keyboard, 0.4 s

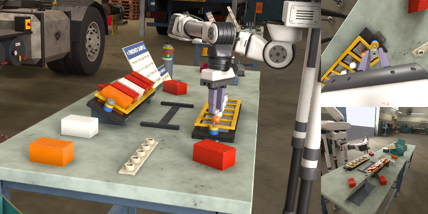R 180 330 1274, 0 100 0, -68 0 -73, 25. Base. Camera 427, 1 25 97, 100 -4 0

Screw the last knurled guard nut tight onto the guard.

> a1 f15 s1 x6
